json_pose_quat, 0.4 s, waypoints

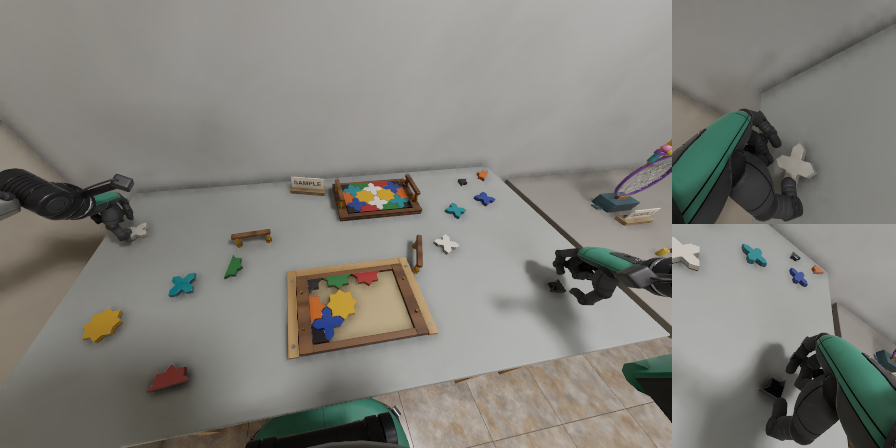R 297 -544 26, 0 1 -100, 98 -22 0, 19, tips 17 23 106, 17 71 107, 6 44 74, -10 40 66, -21 39 59. L 594 425 27, 1 0 -100, -95 -32 -1, 24, tips 16 -20 106, 17 -75 108, 6 -43 74, -10 -40 66, -21 -39 59. Base. Head -9 39. Camera 146 -14 456, 67 -12 -73, -16 -99 2
{"right": {"position": [0.297, -0.544, 0.026], "rotation": [0.002, -0.781, -0.625, -0.001], "gripper": 0.019, "thumb": [0.017, 0.023, 0.106], "index": [0.017, 0.071, 0.107], "middle": [0.006, 0.044, 0.074], "ring": [-0.010, 0.040, 0.066], "little": [-0.021, 0.039, 0.059]}, "left": {"position": [0.594, 0.425, 0.027], "rotation": [0.003, -0.811, 0.585, -0.003], "gripper": 0.024, "thumb": [0.016, -0.020, 0.106], "index": [0.017, -0.075, 0.108], "middle": [0.006, -0.043, 0.074], "ring": [-0.010, -0.040, 0.066], "little": [-0.021, -0.039, 0.059]}, "base": [0.000, 0.000, 0.000], "head": [-0.158, 0.681]}

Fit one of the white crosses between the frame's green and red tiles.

{"right": {"position": [0.299, -0.545, 0.025], "rotation": [-0.003, -0.781, -0.625, -0.001], "thumb": [0.017, 0.023, 0.107], "ring": [-0.010, 0.040, 0.065]}, "left": {"position": [0.596, 0.425, 0.010], "rotation": [0.001, -0.816, 0.578, 0.001], "thumb": [0.016, -0.019, 0.106]}}
